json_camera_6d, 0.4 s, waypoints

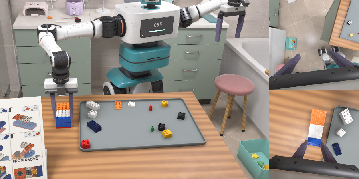R -305 109 1400, -5 88 47, 98 -4 17, 56. L 475 -268 1677, -5 88 47, -87 20 -45, 128. Base. Camera 838, 5 -88 -48
{"right": {"position": [-0.305, 0.109, 1.400], "rotation": [-0.168, -0.468, 0.868, 0.985, -0.037, 0.171], "gripper": 0.056}, "left": {"position": [0.475, -0.268, 1.677], "rotation": [0.492, 0.434, -0.754, -0.869, 0.198, -0.453], "gripper": 0.128}, "base": [0.000, 0.000, 0.000]}

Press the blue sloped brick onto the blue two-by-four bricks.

{"right": {"position": [-0.305, 0.105, 1.400], "rotation": [-0.160, -0.451, 0.878, 0.986, -0.040, 0.159], "gripper": 0.046}, "left": {"position": [0.475, -0.268, 1.676], "rotation": [0.492, 0.435, -0.754, -0.869, 0.198, -0.453], "gripper": 0.128}, "base": [0.000, 0.000, 0.000]}
